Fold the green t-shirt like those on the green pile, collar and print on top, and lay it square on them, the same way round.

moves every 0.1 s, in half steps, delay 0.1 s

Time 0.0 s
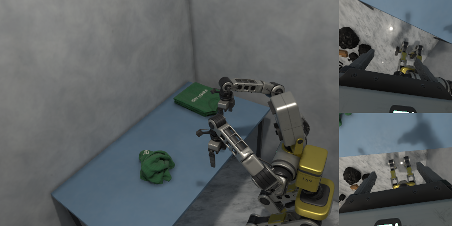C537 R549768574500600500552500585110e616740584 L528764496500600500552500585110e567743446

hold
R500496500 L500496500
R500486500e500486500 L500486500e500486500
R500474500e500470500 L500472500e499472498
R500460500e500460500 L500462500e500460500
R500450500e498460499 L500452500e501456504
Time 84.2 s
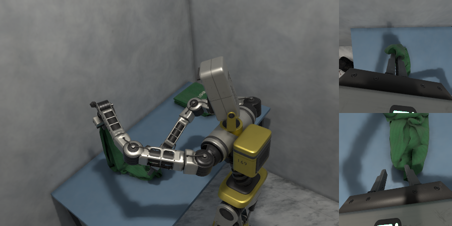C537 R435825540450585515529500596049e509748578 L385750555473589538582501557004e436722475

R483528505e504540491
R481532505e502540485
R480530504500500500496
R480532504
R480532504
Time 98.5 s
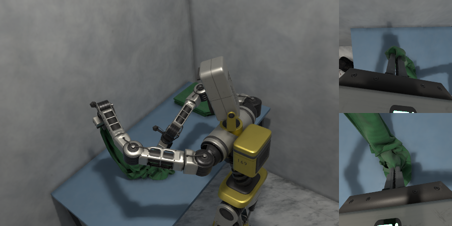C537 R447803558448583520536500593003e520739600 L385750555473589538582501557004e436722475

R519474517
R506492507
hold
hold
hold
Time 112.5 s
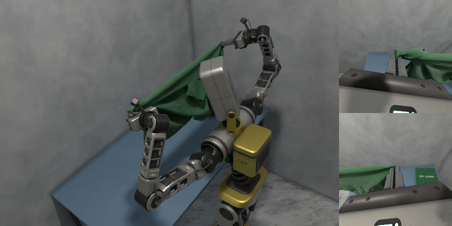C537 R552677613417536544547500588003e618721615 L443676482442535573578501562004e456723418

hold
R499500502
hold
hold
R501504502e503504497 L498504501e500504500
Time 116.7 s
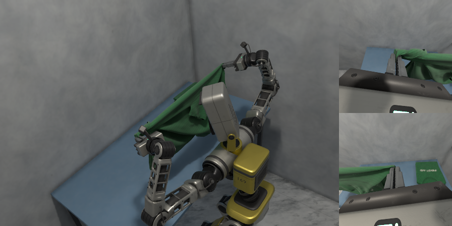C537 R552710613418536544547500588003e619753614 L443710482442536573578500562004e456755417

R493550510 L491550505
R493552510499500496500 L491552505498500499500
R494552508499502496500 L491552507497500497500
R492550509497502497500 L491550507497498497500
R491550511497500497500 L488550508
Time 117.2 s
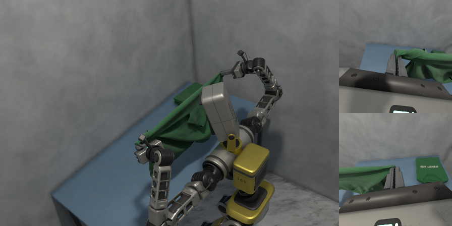C537 R549723615419539544547500588003e624763613 L440723484442539572578500563004e460765412

R482550518497500497500 L479548514498498499500
R472548527497502497500 L469548521497498497500
R467546530 L464548527
R467546530499504498500 L464546527499498498500
R467548530499504498500 L466546526499496496500
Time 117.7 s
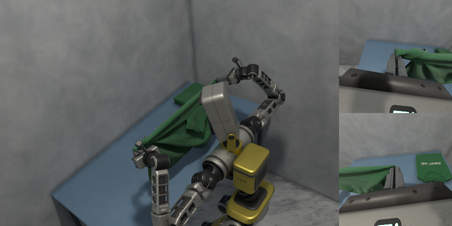C537 R543736620420543543548501588003e628771610 L434736489442542570577500564004e464772408

R467548530499502496500 L464546527497496497500
R467546530497502497500 L462546527
R467546530 L464546527498498499500
R467548530499504498500 L466548526e499506504
R467548530499504496500 L464548527499496498500
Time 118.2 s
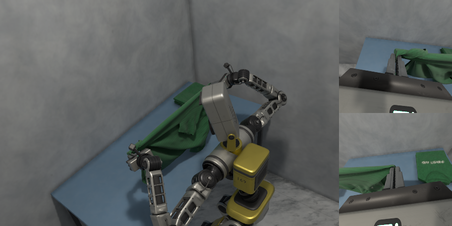C537 R534749628422545543549501587003e630773608 L425748496442545568576500565004e466773407

R467546530 L464546527499496498500
R467544530499502498500 L464546527498498499500
R469546530498504499500 L464546527498498499500
R467548530498504499500 L464546527497496497500
R468548532499502496500 L464546527
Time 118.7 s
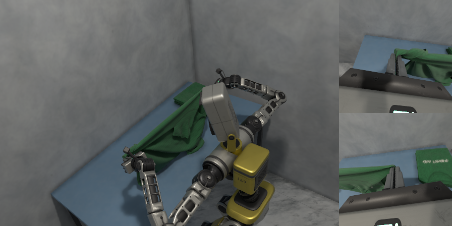C537 R525761636424548544551501586003e629772610 L415761504442547566575500566004e464773408

R467546530499502496500 L464546527499496498500
R467546530 L464546527499496498500
R467546530499504498500 L464546527498498499500
R468546532499504496500 L464548527498498499500
R467546530 L463548525497496497500
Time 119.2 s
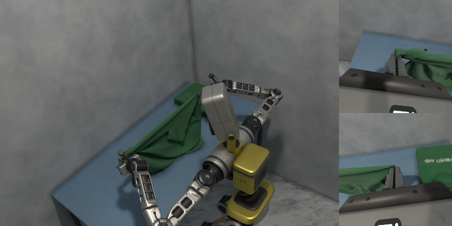C537 R516774644426550545553501585003e624770613 L406773511442550564574500568004e459770412

R467548530498502499500 L463546525
R469548532498504499500 L464546527499496498500
R467548530499504496500e469488517 L464548527499496498500
R467548530e468488518 L464548527498498499500
R468546532499502498500e466492518 L464546527498498499500
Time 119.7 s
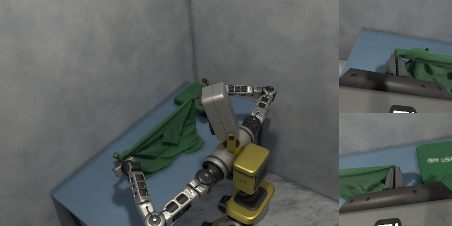C537 R506787651428553545554501584003e617768618 L396786519441553562572499569004e453768418

R469548532497504497500e464496519 L464548527497496497500
R469548530e461492517 L463546525
R467546530499504498500e459494518 L463546525499496498500e477492536
R468546532499504498500 L464548527498496499500
R468548532497502497500 L464546527498496499500
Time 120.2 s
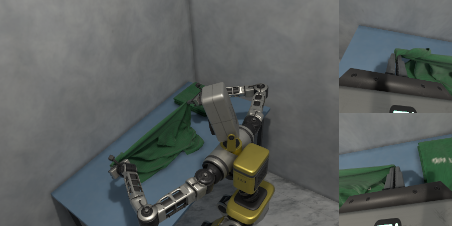C537 R497799659430555546556501583003e607766623 L387799526442555560571499570004e446767427

R469548532497502497500 L463548525497496497500
R469546530499504496500 L463548525
R469548530 L463548525499498498500
R467548530499504498500 L463548525498496499500
R468548532497504497500 L463546525497496497500
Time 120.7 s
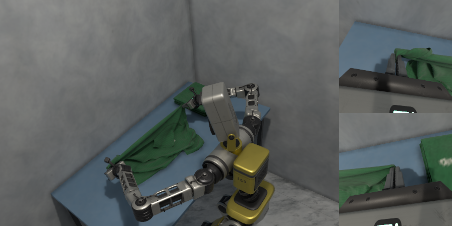C537 R489810666433558546557501582003e594767627 L378810533442557558570500571004e440768438

R468548532 L463546525497496497500
R469548530499502498500 L463548525
R469548532499504496500 L464548527498496499500
R469548532 L463548525
R469548532499502496500 L463548525498496499500
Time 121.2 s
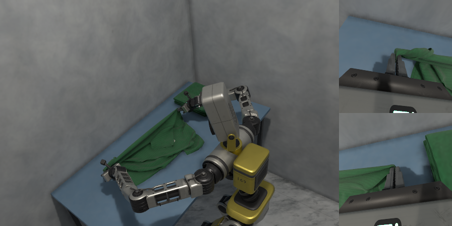C537 R479824675435560546559501581003e580771628 L368824542442560555569500573004e435772452

R469548532499502496500 L463548525497496497500
R471542529499504498500 L467544522
R483528519 L477526513
hold
L497500497
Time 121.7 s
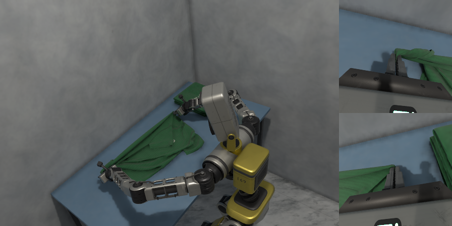C537 R471835681437562546560501580003e567775627 L360835548442562554568500573004e434776465

hold
hold
hold
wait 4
R503502503499502498522 L497502497500498500520
hold
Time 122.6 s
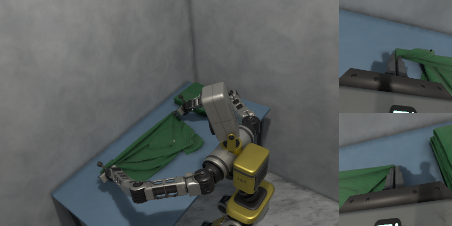C537 R471835681437562547560501580003e567776627 L360835548442562554568500573004e434776466

R502500501500500500500
R500500500
R500500500500500500525 L501500502500500500525
hold
L502498499
